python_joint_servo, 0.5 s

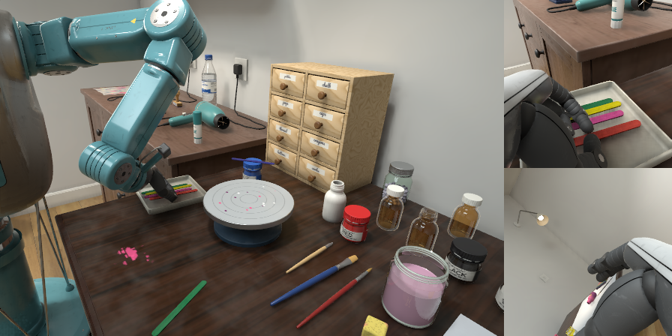R joints 22 22 -8 130 51 -33 73, 535 -105 997, 26 96 11, 96 -27 9, 96, tips 15 -12 123, 21 106 124, 4 106 125. L joints -58 140 30 119 -81 89 72, 332 403 758, 10 62 -78, 99 -15 0, 0, tips 18 -35 107, 19 -55 108, 7 -44 67. Torso joints 171. Camera 951 150 1124, -72 56 -41, 60 80 4
right.servo_j([0.376, 0.377, -0.132, 2.271, 0.896, -0.582, 1.272])
right.gripper.move(0.096)
right.move_thumb(0.015, -0.012, 0.123)
right.move_index(0.021, 0.106, 0.124)
right.move_middle(0.004, 0.106, 0.125)
left.servo_j([-1.010, 2.438, 0.528, 2.076, -1.418, 1.559, 1.257])
left.gripper.move(0.000)
left.move_thumb(0.018, -0.035, 0.107)
left.move_index(0.019, -0.055, 0.108)
left.move_middle(0.007, -0.044, 0.067)
torso.move(0.171)

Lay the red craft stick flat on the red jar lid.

right.servo_j([0.372, 0.379, -0.135, 2.265, 0.900, -0.573, 1.266])
left.servo_j([-0.728, 2.354, 0.526, 2.132, -1.349, 1.751, 1.082])
left.move_thumb(0.018, -0.039, 0.105)
left.move_index(0.019, -0.053, 0.107)
left.move_middle(0.007, -0.044, 0.068)
torso.move(0.172)
